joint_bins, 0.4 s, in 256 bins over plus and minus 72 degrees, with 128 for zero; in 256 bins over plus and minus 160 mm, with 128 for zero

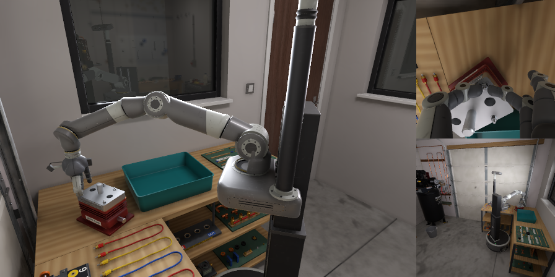R joints 0 66 21 49 -43 80 47, 793 118 153, 0 1 -100, 61 -79 -1, 8, tips 0 -18 158, 30 97 176, 0 14 160, -30 97 175. Torso joints 834. Base. Camera 9 858 753, 24 -90 -35, -97 -25 0

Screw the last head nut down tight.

132 131 139 126 116 131 55 22 128 128 128 128 144 118 128 129 128 128 144 118 128 128 128 128
